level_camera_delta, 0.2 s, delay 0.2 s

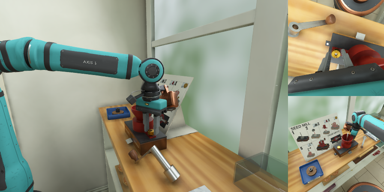R 21 251 530, 0 100 0, -77 0 64, 35. Camera 334, -1 22 98, 100 3 0

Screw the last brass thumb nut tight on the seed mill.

R500500500500594500480
